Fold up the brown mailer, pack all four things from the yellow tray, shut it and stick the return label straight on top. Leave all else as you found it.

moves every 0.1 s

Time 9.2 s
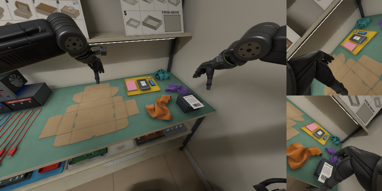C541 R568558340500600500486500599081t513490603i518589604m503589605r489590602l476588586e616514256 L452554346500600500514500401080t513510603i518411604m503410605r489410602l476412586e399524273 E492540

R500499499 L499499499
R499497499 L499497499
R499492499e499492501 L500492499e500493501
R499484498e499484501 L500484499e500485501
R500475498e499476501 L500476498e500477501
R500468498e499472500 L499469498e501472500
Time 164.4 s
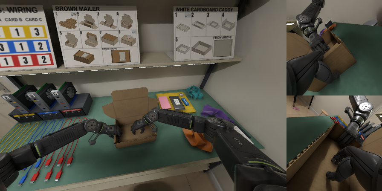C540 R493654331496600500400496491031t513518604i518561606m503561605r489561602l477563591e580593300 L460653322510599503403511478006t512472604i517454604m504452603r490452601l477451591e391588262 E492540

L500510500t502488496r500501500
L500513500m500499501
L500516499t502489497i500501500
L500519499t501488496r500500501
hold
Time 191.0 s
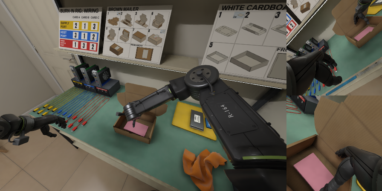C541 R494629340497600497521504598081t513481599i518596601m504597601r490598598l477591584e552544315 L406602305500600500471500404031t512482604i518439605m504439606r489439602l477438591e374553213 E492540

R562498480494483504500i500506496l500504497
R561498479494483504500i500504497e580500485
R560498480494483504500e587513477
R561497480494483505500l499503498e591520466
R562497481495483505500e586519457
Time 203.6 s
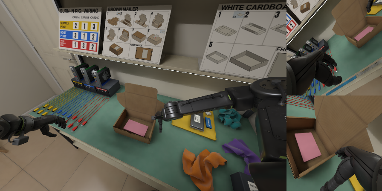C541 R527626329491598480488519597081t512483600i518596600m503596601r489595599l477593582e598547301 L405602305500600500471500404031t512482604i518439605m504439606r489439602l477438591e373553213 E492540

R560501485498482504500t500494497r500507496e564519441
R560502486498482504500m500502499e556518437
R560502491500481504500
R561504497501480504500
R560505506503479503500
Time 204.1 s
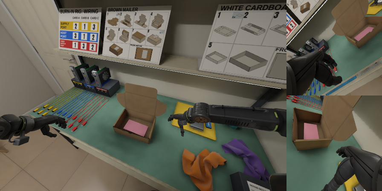C541 R549627325491597476464519591081t512479598i518599598m504599600r489600596l477595580e621554275 L405602305500600500471500404031t512482604i518439605m504439606r489439602l477438591e373553213 E492540

R558507513504479502500
R555508521506479501500
R553509527507480500500
R552509531508480500500
R550509533509480500500
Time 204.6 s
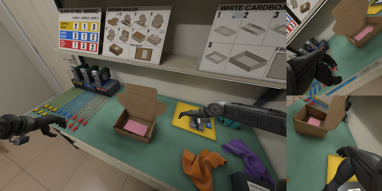C541 R575631335496598482436511576081t512479598i518599598m504599600r489600596l477596580e625556266 L405602305500600500471500404031t512482604i518439605m504439606r489439602l477438591e373553213 E492540

R550510533509480500500
R549510533509480500500
R549510533509480500500
R549510533509479500500
R549510533509479499500
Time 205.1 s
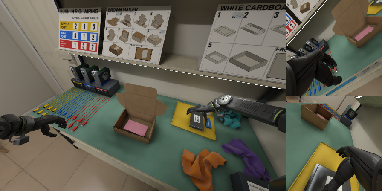C541 R595636350498600493417503555081t512479598i518599598m504600600r489600596l477596580e621559274 L405602305500600500471500404031t512482604i518439605m504439606r489439602l477438591e373553213 E492540

R547509532509480499500
R534507523507486500500
hold
hold
hold
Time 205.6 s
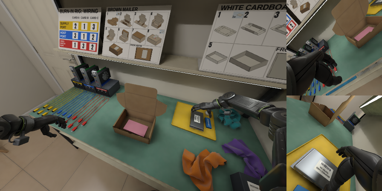C541 R606638357498600500409499542081t512479598i518599598m504600600r489600596l477596580e614565284 L405602305500600500471500404031t512482604i518439605m504439606r489439602l477438591e373553213 E492540

hold
R500499499500500499500
hold
hold
R496514499t500503501i500499501m500499501r500498501l499500500
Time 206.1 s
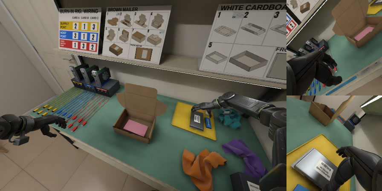C541 R606638357499600500409500542081t512479598i518599598m504600600r489600596l477596580e614565284 L405602305500600500471500404031t512482604i518439605m504439606r489439602l477438591e373553213 E492540

R492529500500500499500t500511504i500495502m500497501e491521506
R492535500t500504501i500498501m500498500e489527507
R494533500t500511503i500494502m500496501l500501499e488525505
R498527499t500498499i500501500m500500501l500501499e489522505
R499523498t500506502i500496502m500498501
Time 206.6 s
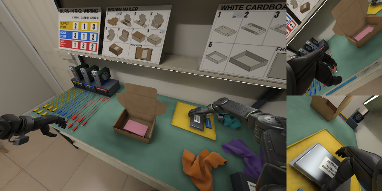C541 R604651358500600499409500542081t512487601i518595600m504596601r489598597l476594582e611573287 L405602305500600500471500404031t512482604i518439605m504439606r489439602l477438591e373553213 E492540

R500515498t501492497i500503499m500502500
Rt501494498
hold
Rt500498499
hold
R500499499
Rt500505503i500495503m500494503r500496503l500491506
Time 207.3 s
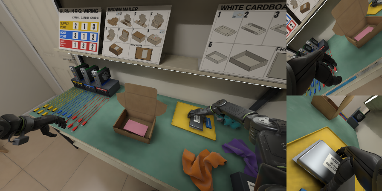C541 R604654357500600500409500542081t513482599i518597600m504598601r489598597l476594581e609576287 L405602305500600500471500404031t512482604i518439605m504439606r489439602l477438591e373553213 E492540

hold
Ri500495503m500494503r500495503
Rt500504502i500495503m500494502r500494503l500496502
Rt500501501i500498501m500494502r500494502l500501500
Rt500501500i500499500r500495501
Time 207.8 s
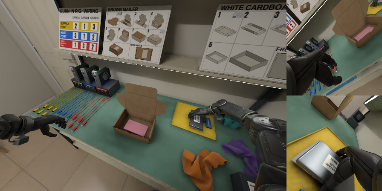C541 R604654358500600500409500542081t513484601i518593603m504591605r490589602l477584588e609576287 L405602305500600500471500404031t512482604i518439605m504439606r489439602l477438591e373553213 E492540

Rt500501500m500495501r500495500
Rr500499500
hold
Ri500501500
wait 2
R500493499t500502501i500498501m500501500l499500500
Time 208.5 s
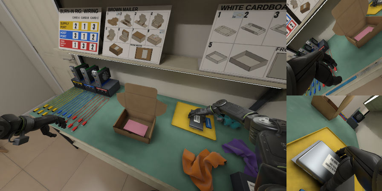C541 R604654358500600500409500542081t513485601i518593602m504590605r489589602l477585587e609576287 L405602305500600500471500404031t512482604i518439605m504439606r489439602l477438591e373553213 E492540

R500484499t500512503i500493502m500498500r500497501
R500476499t500522504i500488503m500496500r500496501
R500475498t500529503i500486503m500493501r500495501l500501499
R500481499i500487503m500493501r500495501
R500490499t501525499i500483501m500486500l500498501
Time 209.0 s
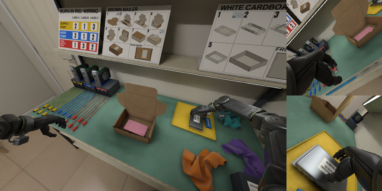C541 R604646357501600500409501542057t513512605i518578606m504584605r490584603l477583588e613572285 L405602305500600500471500404031t512482604i518439605m504439606r489439602l477438591e373553213 E492540

Rt501520496i500483499m500484499r500498500l500497501
Rt500498500i500503499m500498500r500497499l500495502
R500499499t499496500i500504499m500499500l500495502
Rt499499501i500500499m500496500r500497499l500495501
Rt500502500i500498499m500495500r500495500l499495500
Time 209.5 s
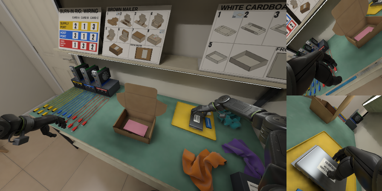C541 R604645357500600500409500542035t513522604i518569605m504571605r490579602l478573592e613571285 L405602305500600500471500404031t512482604i518439605m504439606r489439602l477438591e373553213 E492540

Rt500502500i500495500m500495500r500495500
Rt500502500i500495500m500495500r500495500
Rr500495500l500497500
Rt500502500i500495500m500495500r500495500l500494500
Rt500502500i500495500m500495500r500495500
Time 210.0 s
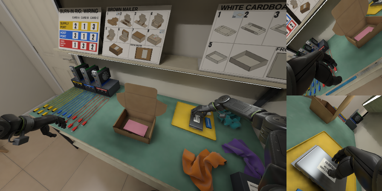C541 R604645357500600500409500542027t513525604i518563605m504565605r490572602l477568592e613571285 L405602305500600500471500404031t512482604i518439605m504439606r489439602l477438591e373553213 E492540

Rt500502500i500495500m500495500r500495500l500496500
Rt500502500i500495500m500495500r500495500l500495500
Rt500503500i500495500m500495500r500495500l500495500
Rt500503500i500495500m500495500r500495500l500495500
Rt500503500i500495500m500495500r500495500l500495500
